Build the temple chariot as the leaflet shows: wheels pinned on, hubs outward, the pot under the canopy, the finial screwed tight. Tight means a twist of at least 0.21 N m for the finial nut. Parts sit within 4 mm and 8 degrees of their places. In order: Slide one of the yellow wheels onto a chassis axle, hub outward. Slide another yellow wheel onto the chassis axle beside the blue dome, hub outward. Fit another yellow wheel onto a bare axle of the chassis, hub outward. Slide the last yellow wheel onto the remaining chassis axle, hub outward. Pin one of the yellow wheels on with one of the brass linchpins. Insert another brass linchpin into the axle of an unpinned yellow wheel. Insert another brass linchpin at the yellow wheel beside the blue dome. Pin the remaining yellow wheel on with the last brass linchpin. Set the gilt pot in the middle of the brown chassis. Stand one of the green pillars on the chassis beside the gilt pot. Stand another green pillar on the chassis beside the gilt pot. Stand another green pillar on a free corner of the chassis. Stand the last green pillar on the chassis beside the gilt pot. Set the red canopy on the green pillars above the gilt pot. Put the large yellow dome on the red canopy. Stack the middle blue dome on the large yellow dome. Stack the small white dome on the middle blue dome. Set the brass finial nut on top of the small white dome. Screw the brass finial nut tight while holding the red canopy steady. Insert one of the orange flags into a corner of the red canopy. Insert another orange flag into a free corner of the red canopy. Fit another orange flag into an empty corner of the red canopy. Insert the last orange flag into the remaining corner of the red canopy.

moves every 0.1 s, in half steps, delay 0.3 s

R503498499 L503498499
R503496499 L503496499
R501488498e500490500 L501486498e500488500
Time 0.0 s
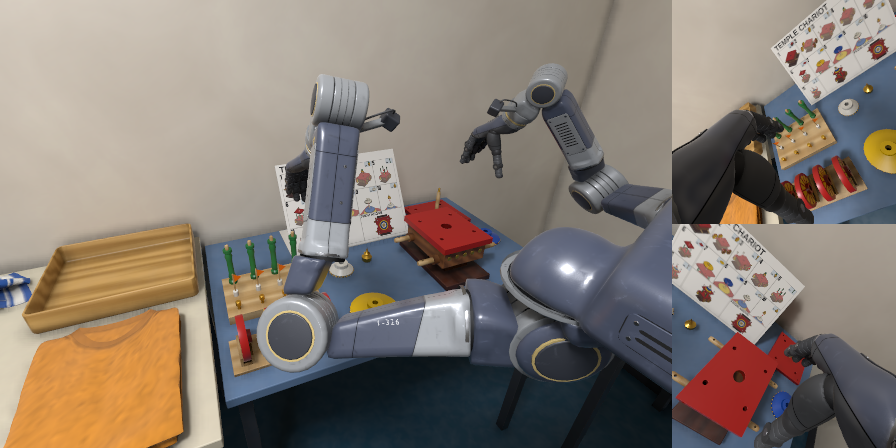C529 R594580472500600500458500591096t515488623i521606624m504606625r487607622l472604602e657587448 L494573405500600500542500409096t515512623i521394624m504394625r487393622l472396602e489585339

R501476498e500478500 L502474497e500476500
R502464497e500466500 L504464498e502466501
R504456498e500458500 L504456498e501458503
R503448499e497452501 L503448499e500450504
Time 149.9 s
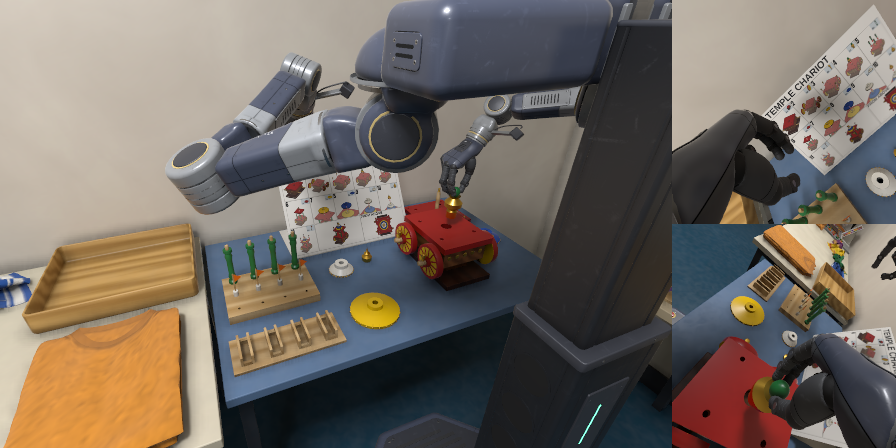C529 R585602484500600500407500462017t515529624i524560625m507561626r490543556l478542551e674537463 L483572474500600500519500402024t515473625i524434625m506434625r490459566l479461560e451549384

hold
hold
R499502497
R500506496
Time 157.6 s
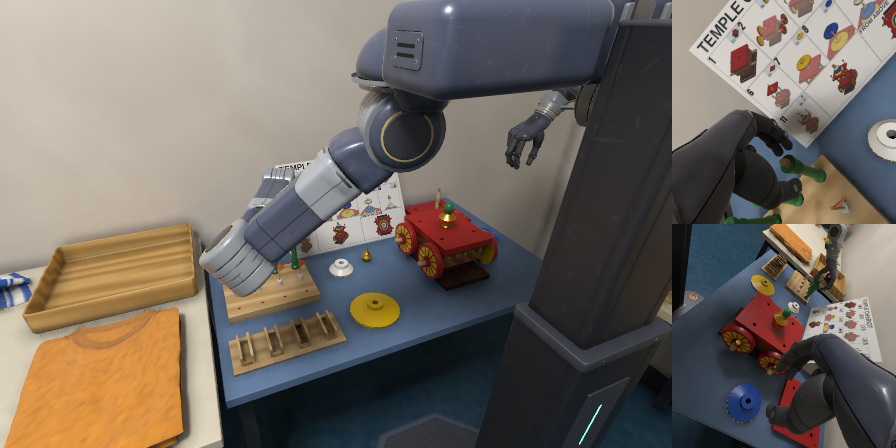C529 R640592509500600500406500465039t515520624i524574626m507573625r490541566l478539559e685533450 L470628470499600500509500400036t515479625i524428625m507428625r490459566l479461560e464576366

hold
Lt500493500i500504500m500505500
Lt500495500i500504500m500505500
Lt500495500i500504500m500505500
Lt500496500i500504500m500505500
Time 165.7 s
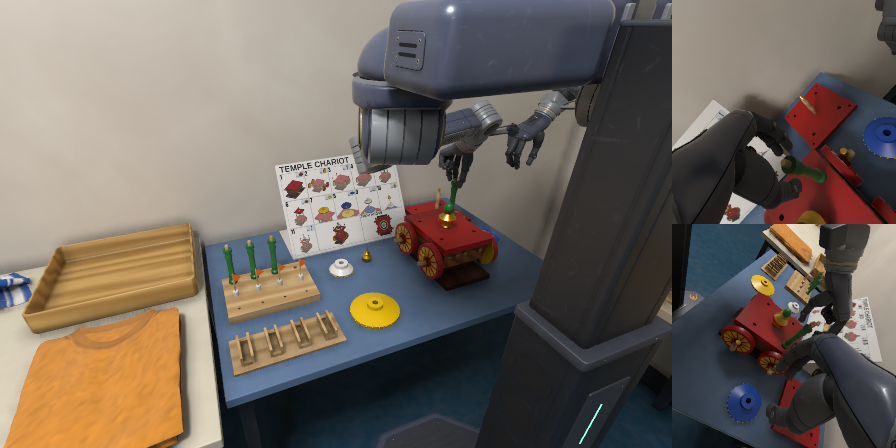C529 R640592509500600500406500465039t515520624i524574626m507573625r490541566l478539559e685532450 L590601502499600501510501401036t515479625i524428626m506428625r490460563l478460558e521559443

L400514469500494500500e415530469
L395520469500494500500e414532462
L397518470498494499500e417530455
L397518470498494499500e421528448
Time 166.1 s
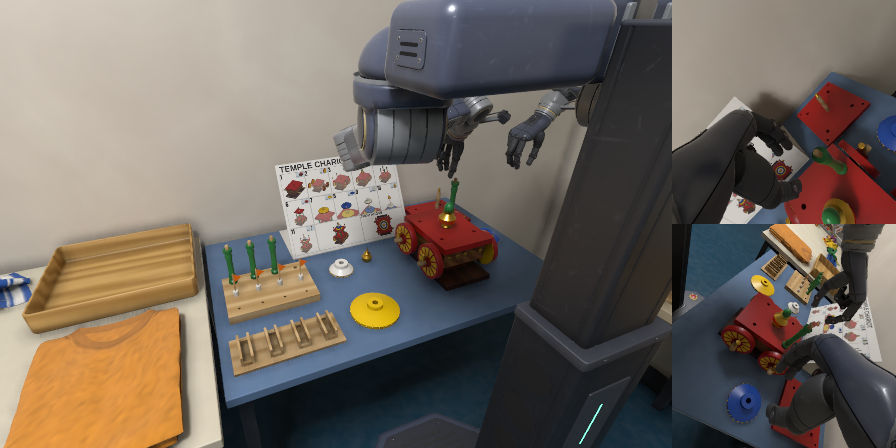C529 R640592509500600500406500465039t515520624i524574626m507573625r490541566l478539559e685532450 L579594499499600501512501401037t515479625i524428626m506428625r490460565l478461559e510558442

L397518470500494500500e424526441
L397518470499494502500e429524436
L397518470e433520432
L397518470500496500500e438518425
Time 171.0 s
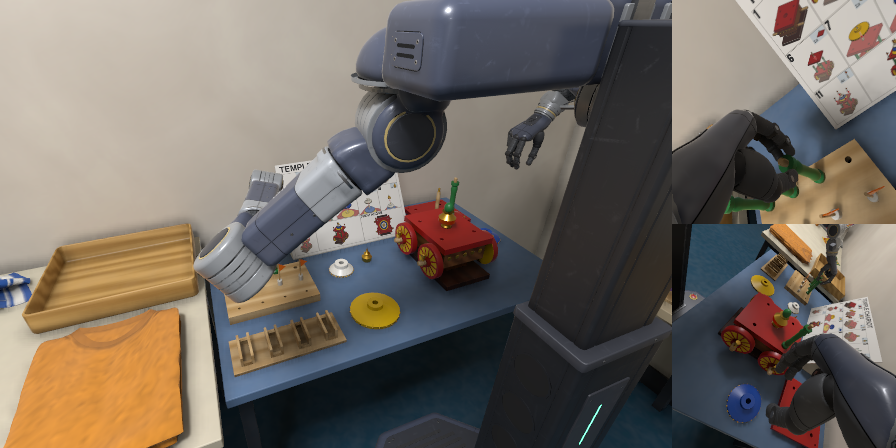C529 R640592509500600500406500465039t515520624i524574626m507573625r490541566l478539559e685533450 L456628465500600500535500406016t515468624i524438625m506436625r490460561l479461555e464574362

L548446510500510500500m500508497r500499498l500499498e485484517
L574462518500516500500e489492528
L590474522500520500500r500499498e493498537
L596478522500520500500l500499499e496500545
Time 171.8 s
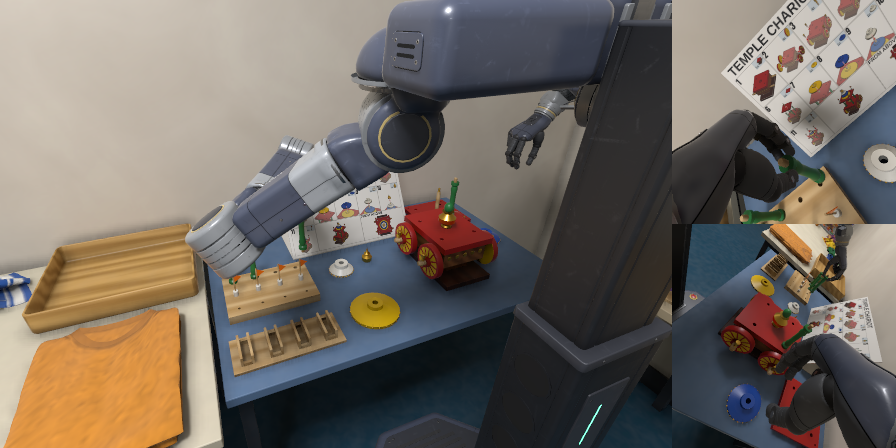C529 R640592509500600500406500465039t515520624i524574626m507573625r490541566l478539559e685533450 L477612471500600500521500402016t515468624i524438625m506436625r490459557l478459552e459569369

L594478522500520500500e507494572
L593478523500520500500e511494574
L594478522501520498500i499506498m500510496r500499500e517492575
L594478522501520498500e520488577
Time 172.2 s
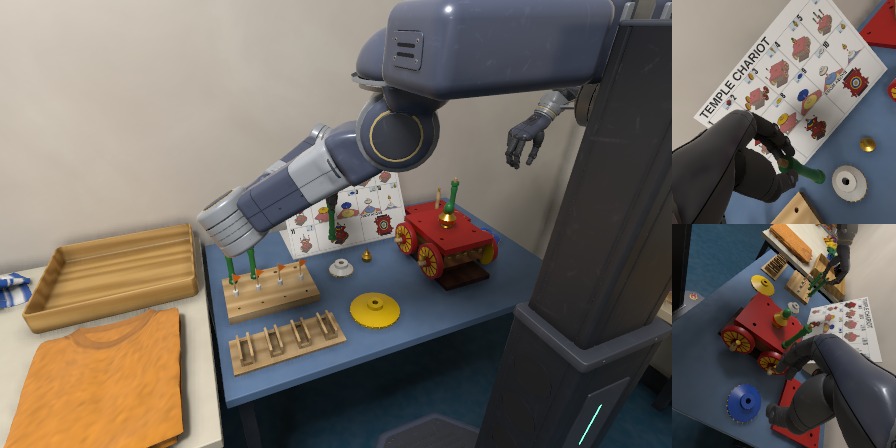C529 R640592509500600500406500465039t515520624i524574626m507573625r490541566l478539559e685532450 L501606476500600500504500400015t515467624i523439625m506435625r490458556l478458551e460569382

L594480522500520500500e526486579
L594478522500518500500e534486581
L594478522501518498500e536484576
L592478521501520498500e540482573
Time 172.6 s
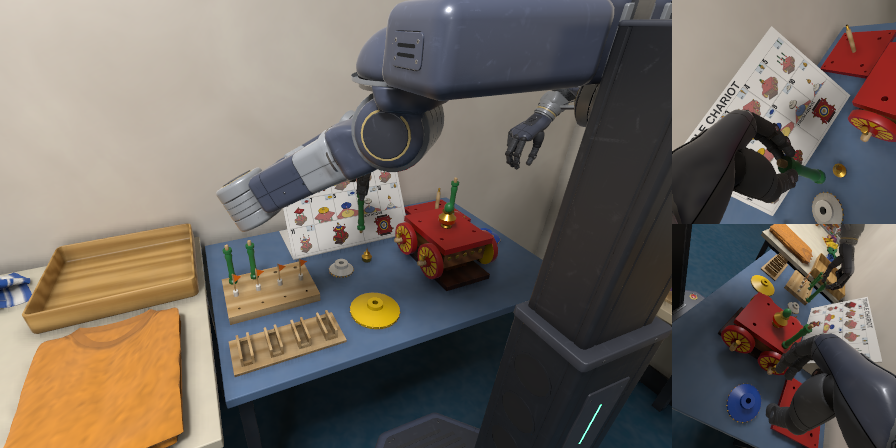C529 R640592509500600500406500465039t515520624i524574626m507573625r490541566l478539559e685533450 L522602482500600500488500401015t515467624i524439625m506435625r490457556l478458551e463567399

L592478521501520498500e545480571
L592478521503520499500t501482494i499507498m500511495e552480568
L589480519503518499500e552478561
L581488517500518500500
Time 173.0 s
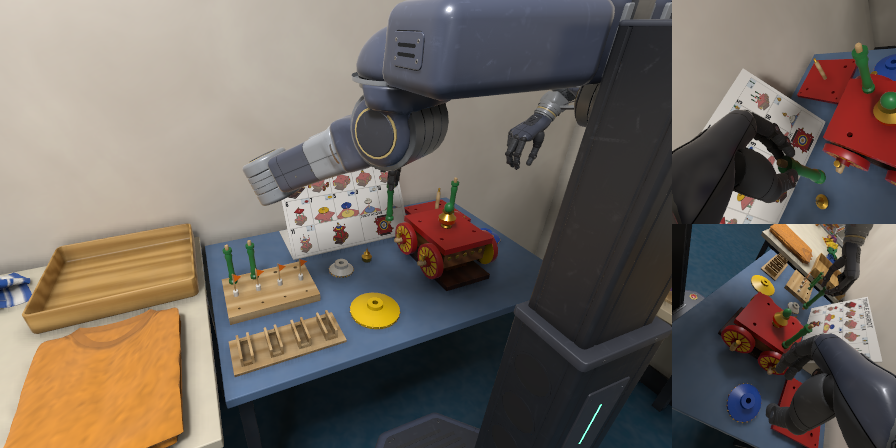C529 R640593509500600500406500465039t515520624i524574626m507573625r490541566l478539559e685533450 L543597487500600500474500404015t515467624i524439625m506435625r490457556l478458551e471563416

L561502512500514500500t501481493m500512495
L531520504t501480493i498507498
L509524500t501479492i498508497m500513494
L499512497t501478492
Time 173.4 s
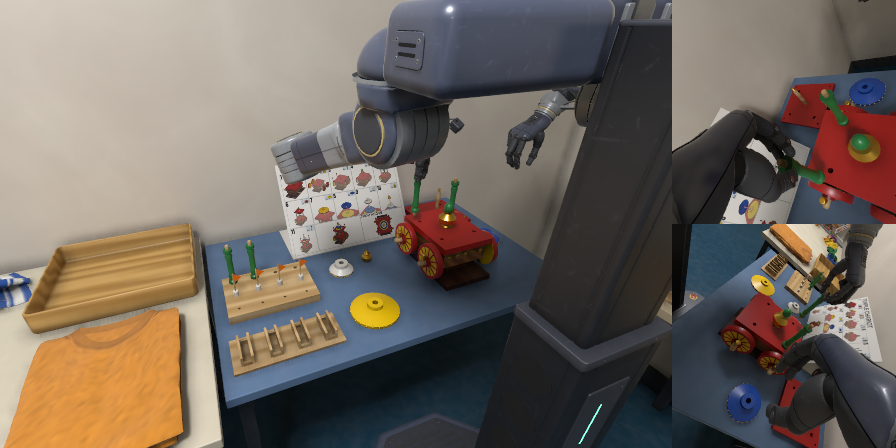C529 R640592509500600500406500465039t515520624i524574626m507573625r490541566l478539559e685532450 L562594492500600499460499408015t515467624i524440625m506435625r490457556l478458551e482558430

Li499509497
hold
hold
L500500496
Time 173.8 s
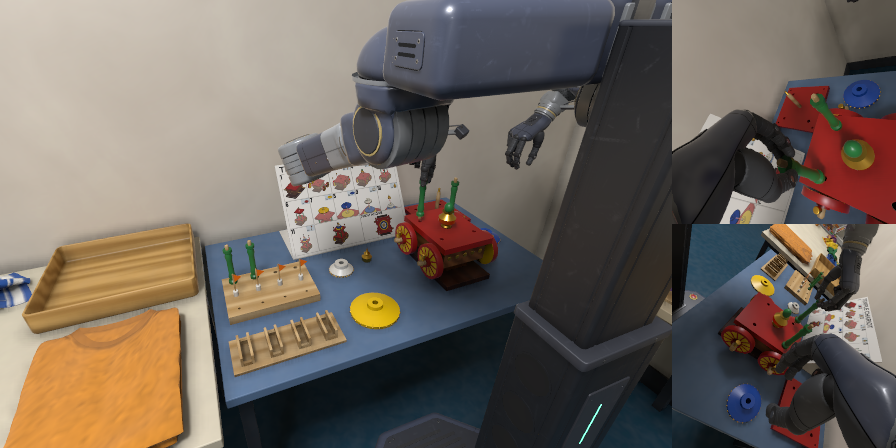C529 R640592509500600500406500465039t515520624i524574626m507573625r490541566l478539559e685532450 L565598492500600500459500409015t515467624i523440625m507435625r490457556l478458551e485560431

L501504494501500498500t502477491m499514494
L501506494
L500506496
L500506496
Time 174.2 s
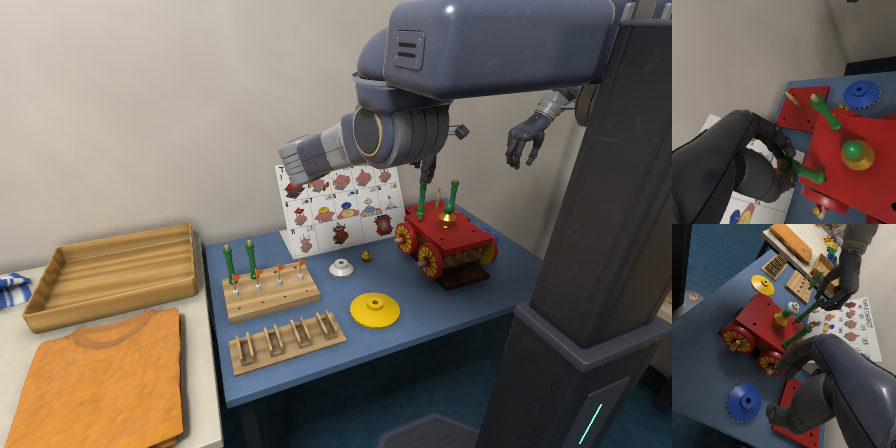C529 R640592509500600500406500465039t515520624i524574626m507573625r490541566l478539559e685532450 L565598492500600500459500409015t514467624i524440625m507435625r490457556l478458551e485560431

L500508496
L499506497
L499504497
L499502497
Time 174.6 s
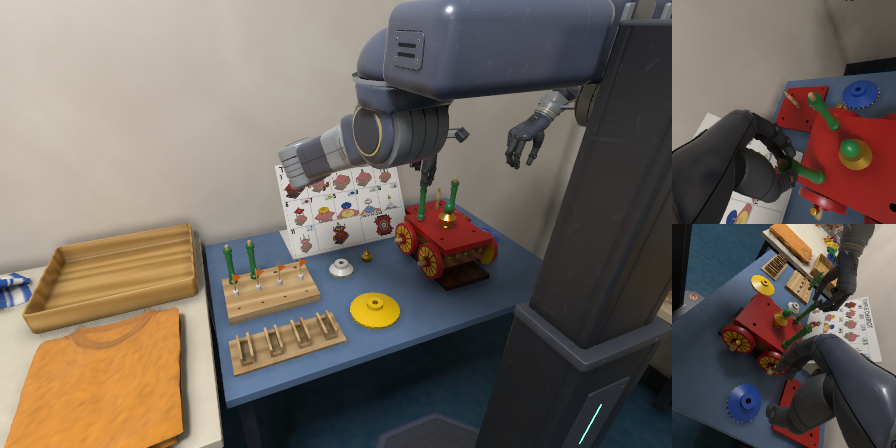C529 R640592509500600500406500465039t515520624i524574626m507573625r490541566l478539559e685532450 L565600492501600500459500409015t514467624i524440625m506435625r490457556l478458551e485561430

L499502497
L499504497
L499506497
L499508497
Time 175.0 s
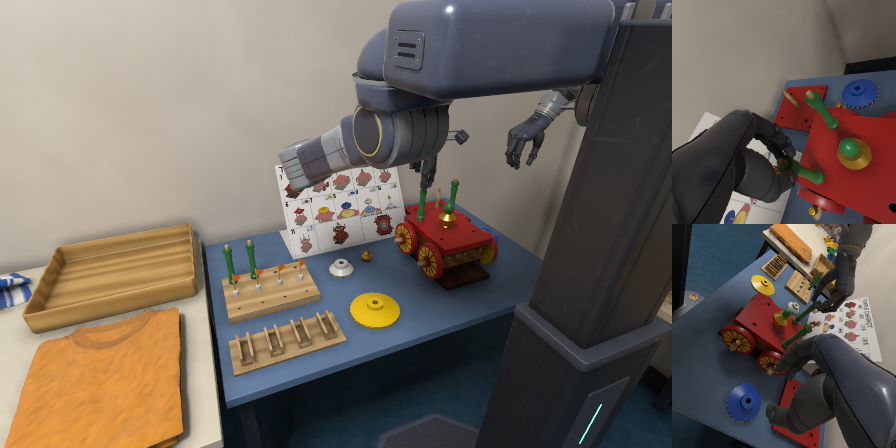C529 R640592509500600500406500465039t515520624i524574626m507573625r490541566l478539559e685532450 L565601492501600500459500409015t514467624i524440625m506435625r490457556l478458551e485562430

L497510496
L497506496
L499502497t503477491
hold
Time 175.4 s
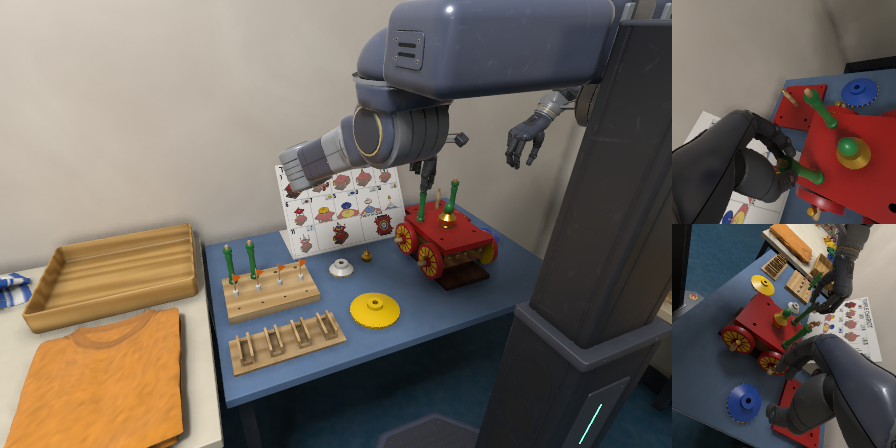C529 R640592509500600500406500465039t515520624i524574626m507573625r490541566l478539559e685532450 L565603492501600500459500409015t514467624i524440625m506435625r490457556l478458551e485563430

hold
hold
Lt501488496i499504498m500508497
Lt499500500i500501500m500501500
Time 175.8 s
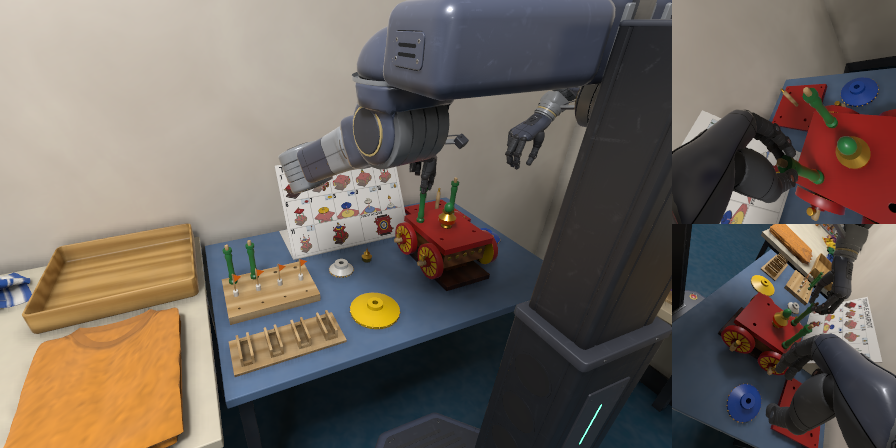C529 R640592509500600500406500465039t515520624i524574626m507573625r490541566l478539559e685532450 L565603492501600500459501409014t515467624i524440625m506435625r490457556l478458551e485563429

Lt500501500i500498500m500499500
Lt500502500i500497500m500497500
Lt500503500i500496500m500496500
Lt500508500i500491501m500492500r500501502l500501501
Lt500508500i500491501r500502504l501502505
Li499493500m500498500r500501503l500501503
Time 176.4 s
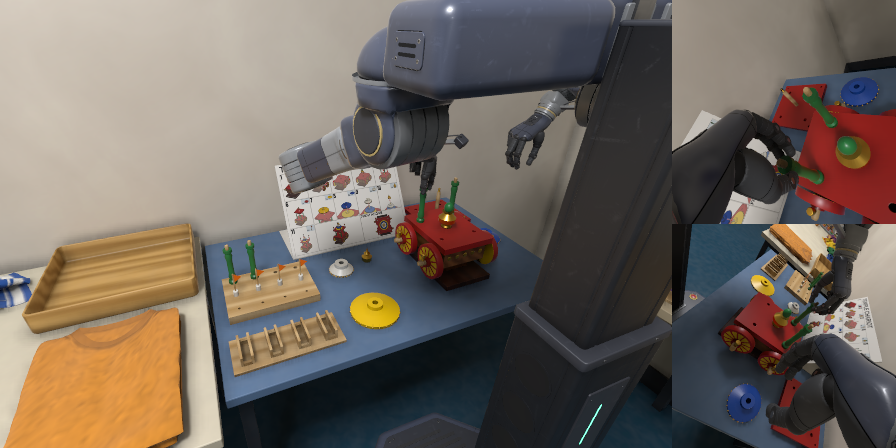C529 R640592509500600500406500465039t515520624i524574626m507573625r490541566l478539559e685533450 L565604492501600500459500409019t515470624i525438625m507433625r490457556l478458551e486563429

Lr500501506l501502505
Ll500501504
L499488497r500501505
L499472497r500500502l500500502
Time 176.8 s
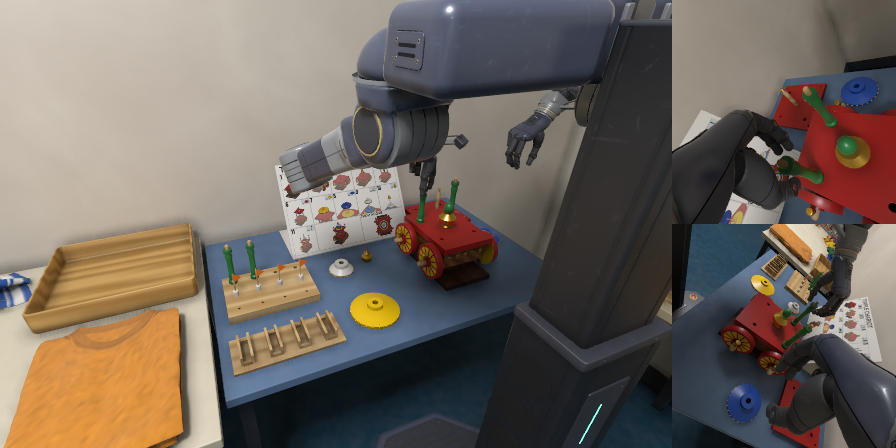C529 R640592509500600500406500465039t515520624i524574626m507573625r490541566l478539559e685532450 L565604492501600500459500409035t514478624i524429625m507426625r490459559l478460555e486563429

L495452497r500500502e495474511
L487434494e488464512
L464440487502498501500e473474496
L432468480500496500500e453494468
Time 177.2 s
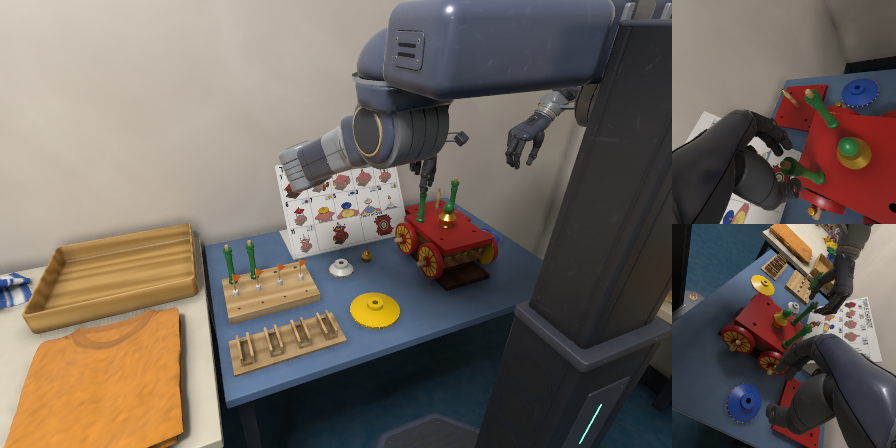C529 R640592509500600500406500465039t515520624i524574626m507573625r490541566l478539559e685532450 L565601492501600500459500409036t514478624i524428625m506428625r490460565l478461559e485562430

L408494475500494500500e440510444
L400512471500494500500e439520430
L402522472500494500500e445520426
L404524473498494499500e451518423
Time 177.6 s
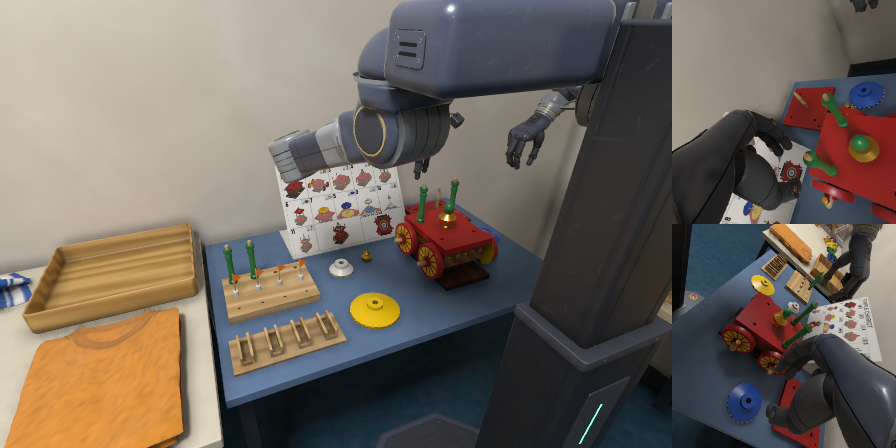C529 R641592509500600500406500465039t515520624i524574626m507573625r490541566l478539559e685532450 L557590490500600501461501408036t514478624i524428625m507428625r490460566l478461559e479557428

L404522473498496499500e457516419
L404522473499496502500e464514418
L402522472499494502500e471512419
L402522472500494500500e475510419
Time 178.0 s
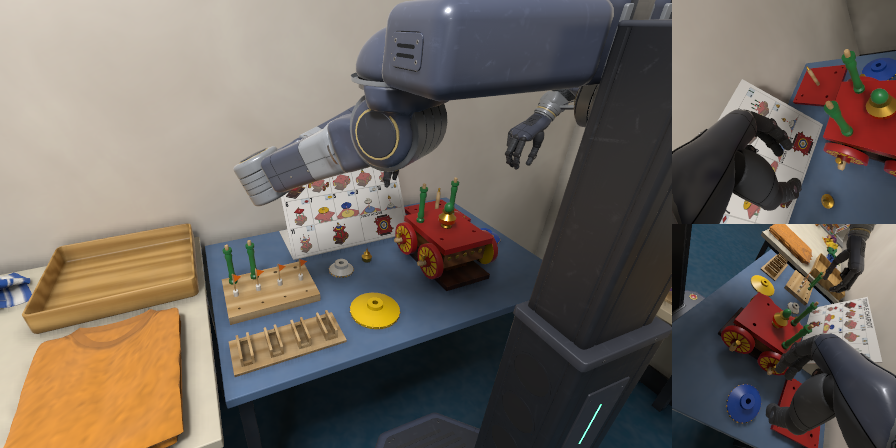C529 R640592509500600500406500465039t515520624i524574626m507573625r490541566l478539559e685533450 L536594484501600501465501406036t514478624i524428625m507428625r490460566l478461559e466562411

L402522472500494500500e482508422
L402524472499494502500e488506425
L403522475500494500500e491502431
L404522473500494500500
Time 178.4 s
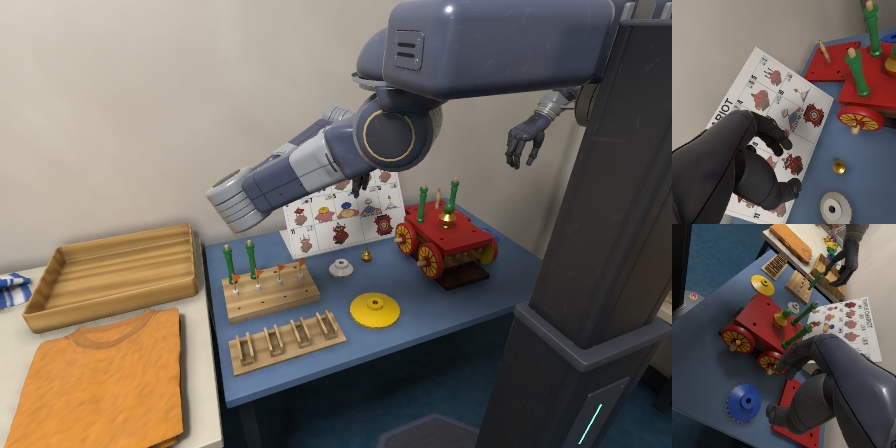C529 R640592509500600500406500465039t515520624i524574626m507573625r490541566l478539559e685533450 L517598479500600501468501405036t514478624i524428625m507428625r490460566l478461559e459565392

L402522472499494502500
L404522473500494500500
L404522473500494500500e501498456
L401522474500494500500e500494464
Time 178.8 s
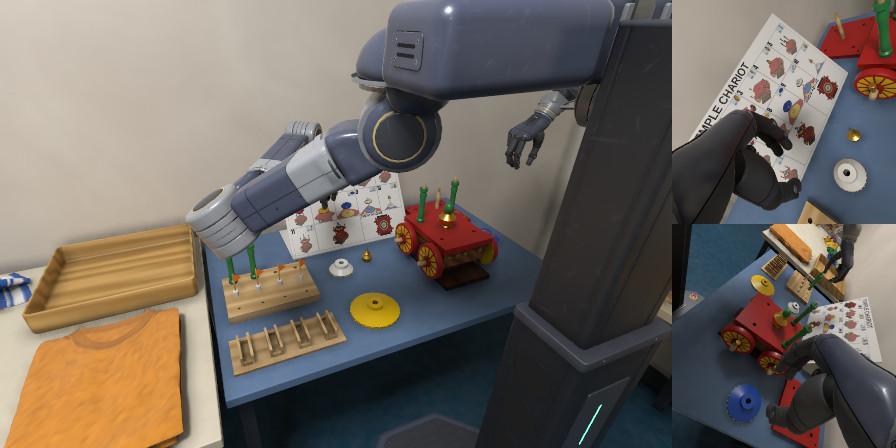C529 R640592509500600500406500465039t515520624i524574626m507573625r490541566l478539559e685533450 L493604473500600501473501404036t514478624i524428625m507428625r490460566l478461559e457566376

L401522474500494500500e502496472
L404522473499494502500
L407522472499494502500
L410522474500496500500
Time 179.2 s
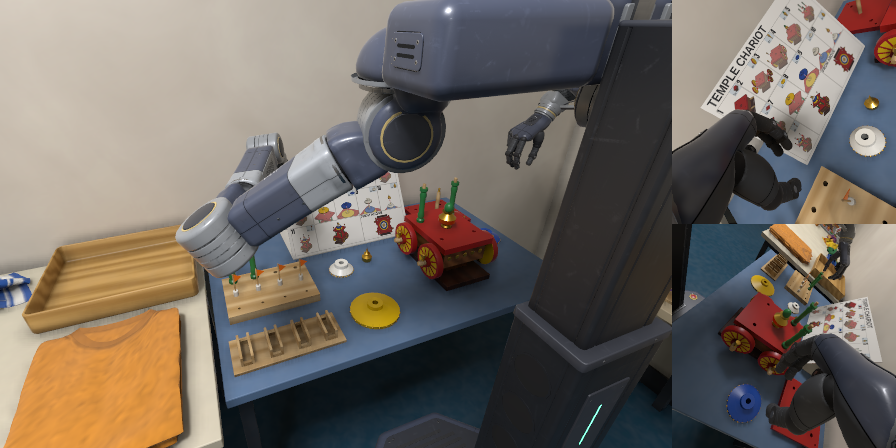C529 R640592509500600500406500465039t515520624i524574626m507573625r490541566l478539559e685533450 L471610468500600501478501403036t514478624i524428625m507428625r490460566l478461559e458566365

L424518478500496500500
L443512484500496500500e496494500
L465506490
hold
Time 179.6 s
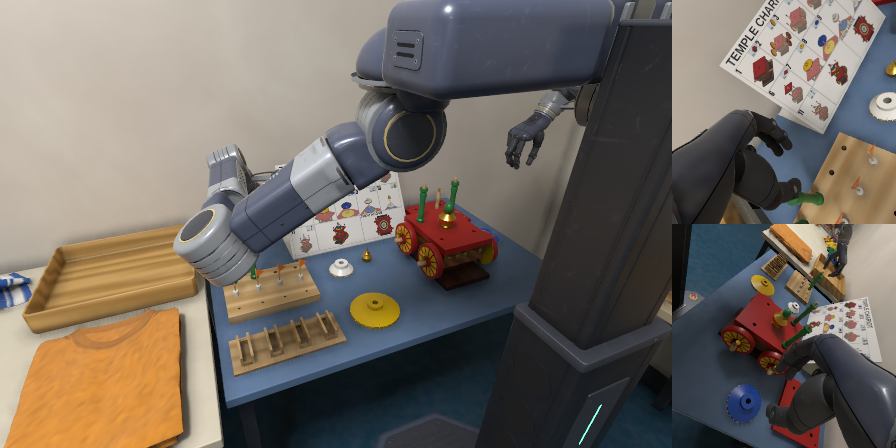C529 R640592509500600500406500465039t515520624i524574626m507573625r490541566l478539559e685532450 L450615462500600500481500402036t514478624i524428625m507428625r490460566l478461559e459567361

L499500497
hold
hold
L501516498
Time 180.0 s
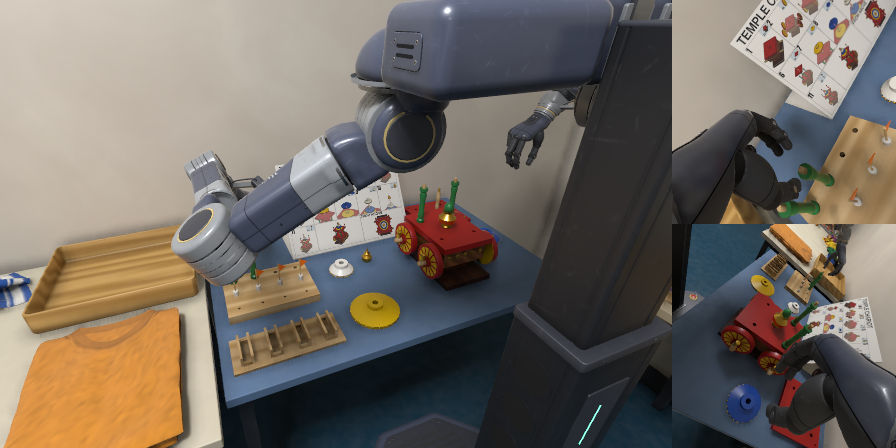C529 R640592509500600500406500465039t515520624i524574626m507573625r490541566l478539559e685533450 L442617460501600500483500401036t514478624i524428625m507428625r490460566l478461559e459566361

L501534498
L501542498
L501540498
L501534498
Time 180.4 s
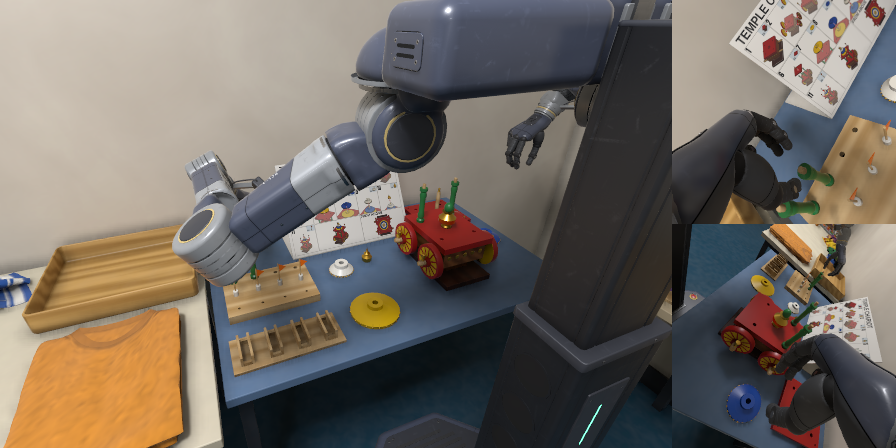C529 R640592509500600500406500465039t515520624i524574626m507573625r490541566l478539559e685533450 L442618460500600500483500401036t514478624i524428625m507428625r490460566l478461559e459567361

L501524498
L500512496
hold
L501500498
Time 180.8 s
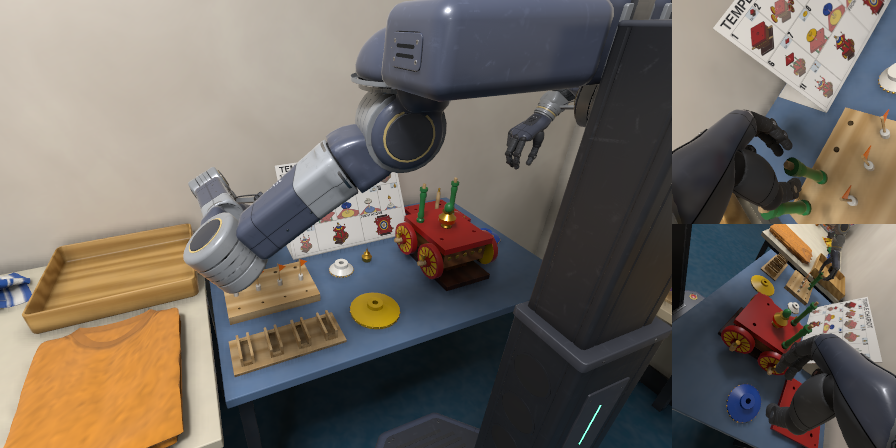C529 R640592509500600500406500465039t515520624i524574626m507573625r490541566l478539559e685533450 L442627460500600500483500401036t514478624i524428625m507428625r490460566l478461559e461571362

hold
hold
hold
Lt501495500i500504500m500505500
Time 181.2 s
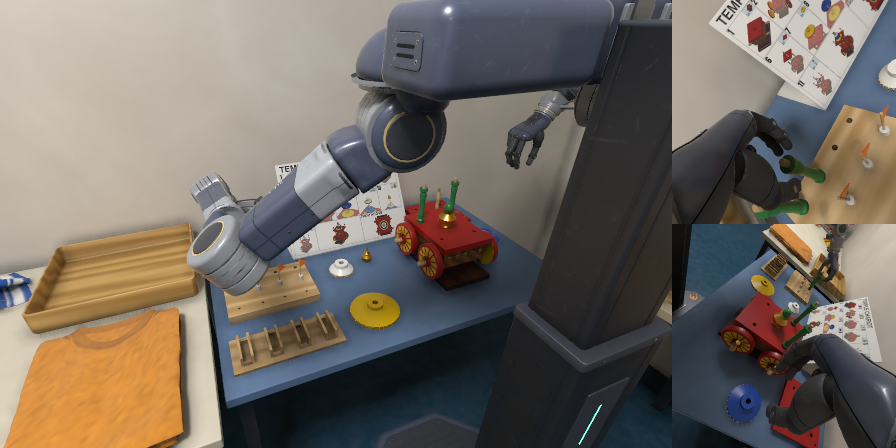C529 R640592509500600500406500465039t515520624i524574626m507573625r490541566l478539559e685533450 L442629460500600500483500401036t514478624i524428625m507428625r490460566l478461559e462572362

L499498497
Lm500505500
Lt500496500i500504500m500505500
Lm500505500
Lt500497500i500504500m500505500
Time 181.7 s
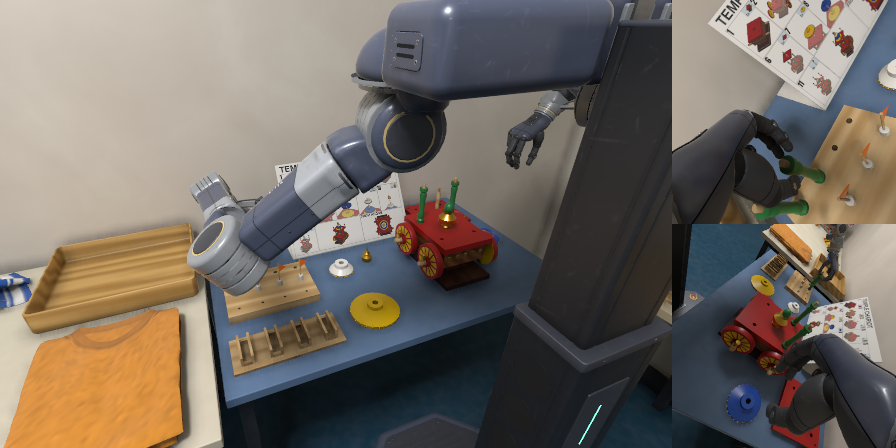C529 R640592509500600500406500465039t515520624i524574626m507573625r490541566l478539559e685533450 L442629460500600500483500401028t515474624i524431625m506432625r490460566l478461559e462572362

Lt500496500i500504500m500505500
Lt500501500m500500499
Li500504500m500499499
Li500504501
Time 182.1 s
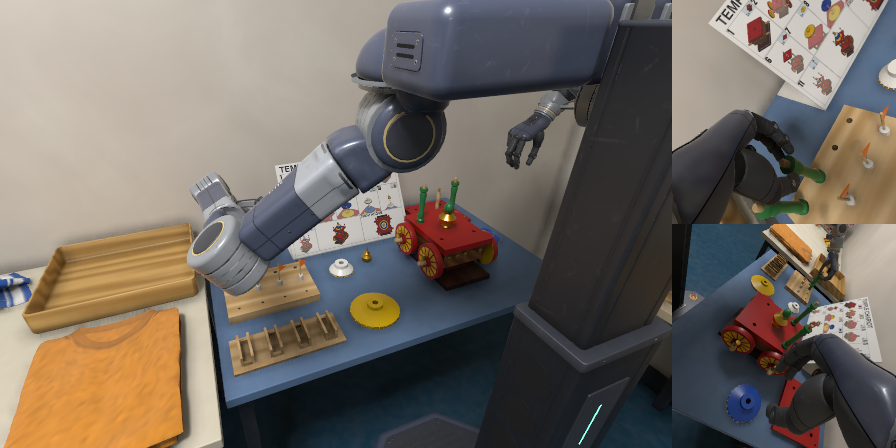C529 R640592509500600500406500465039t515520624i524574626m507573625r490541566l478539559e685533450 L442629460500600500483500401021t515472624i524435625m507437626r490460566l478461559e462572362

Li500504500
Lt500494499i500501499m500502500
Lt501487497i499503498m499505499r500500497l501500498
Lt501486496
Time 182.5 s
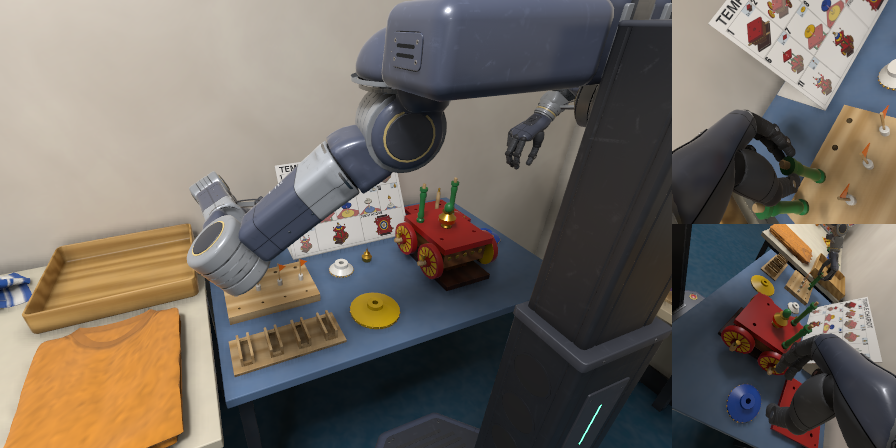C529 R640592509500600500406500465039t515520624i524574626m507573625r490541566l478539559e685533450 L442629460500600500483500401021t515473624i524439626m507436625r490460566l478461559e462572362

Lt501488497i499505498m500505498r500500497l501500497
Lt501487496i499507497m500507497r500500497
L501484498t501485495i499509497m500508496l501500498
L501462498r500500497l500500498e486478497
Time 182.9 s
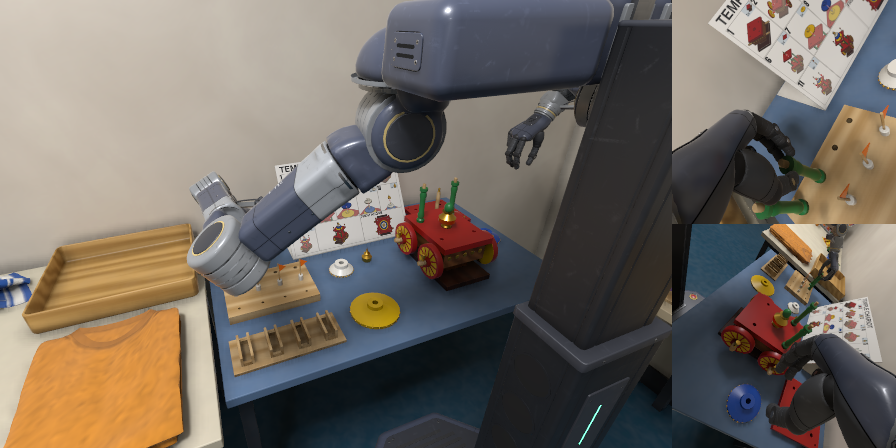C529 R640592509500600500406500465039t515520624i524574626m507573625r490541566l478539559e685533450 L442629460500600500483500401017t515470624i524438625m506437625r490460563l479461557e462572362

L512444499499502502500t501484496r500500497l500500498
L533434501500504500500l500500498
L557434501500508500500r500499497l500499498
L579444503500514500500e491482496
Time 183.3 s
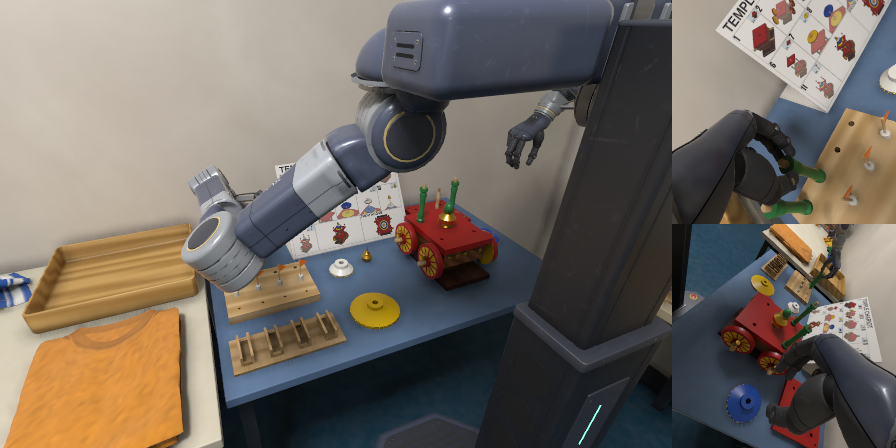C529 R640592509500600500406500465039t515520624i524574626m507573625r490541566l478539559e685533450 L442623460500600500483500401016t515470624i524439625m506438624r490460560l479461555e461570362

L594452504500516500500e491484500
L598454504500516500500t502484495r500499499l500499499e490486506
L599456502499518497500t502482494i498509497m500508497
L601460503499518497500t502480493i498510497m500510496r499499499l500499499
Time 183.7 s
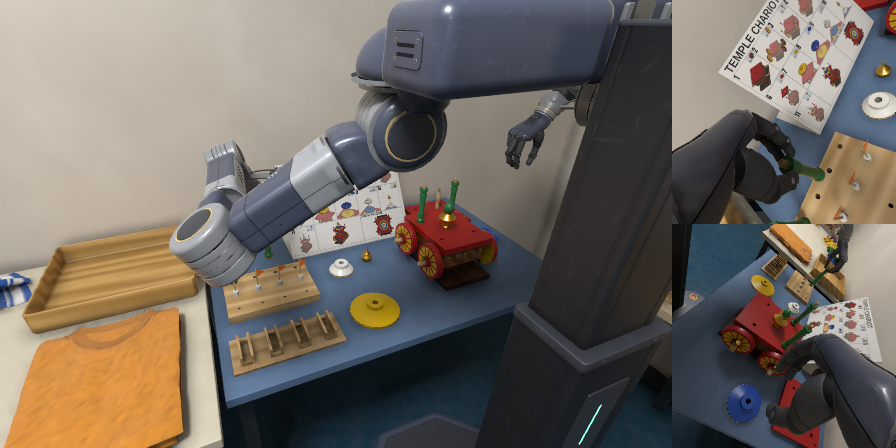C529 R640592509500600500406500465039t515520624i524574626m507573625r490541566l478539559e685532450 L456610461499600500475500403016t515470624i524439625m506438624r490459557l479460552e459565360

L601468503500518500500t502478492i498511496m499511496r499499499
L603478504500518500500t502484495i498508497m499508497e491494536
L605484504501518498500r500499499e492494543
L607490503501518498500e498500550
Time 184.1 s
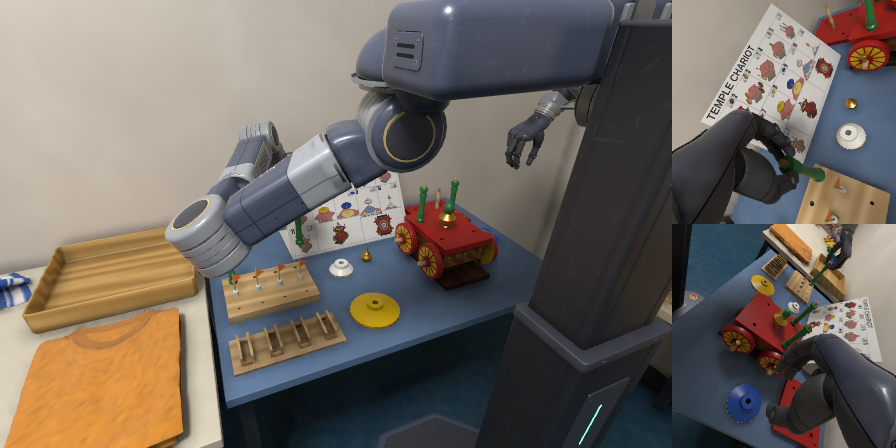C529 R640592509500600500406500465039t515520624i524574626m507573625r490541566l478539559e685533450 L479601462500600500463500407016t515469624i524439625m507438625r490458556l478459551e457563362

L607492503500518500500t501484495e501502558
L607492503500518500500e501502565
L607492503501518498500e505502572
L606492503501518498500e511498579
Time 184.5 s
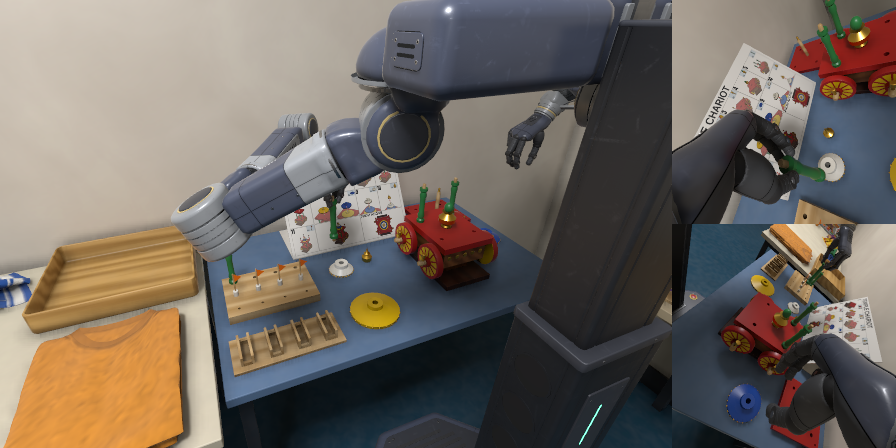C529 R640592509500600500406500465039t515520624i524574626m507573625r490541566l478539559e685533450 L502598463500600500450500413016t515469624i523439625m506438625r490457556l478458551e455562371

L606490503500518500500
L607490503500518500500
L607490503501518498500
L606492503501518498500
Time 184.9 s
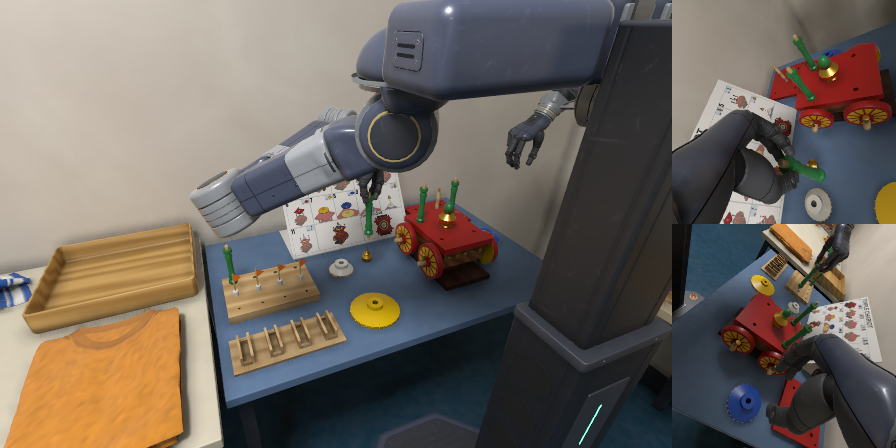C529 R640592509500600500406500465039t515520624i524574626m507573625r490541566l478539559e685533450 L526597464499600500439499421016t515469624i523439625m506438625r490457556l478458551e456562387

L606492503501518498500e546494587
L606492503501518498500e553486588
L601492503502518501500t501483494i499509497m500509496
L592496503502516501500t501481494i498511497m500510496
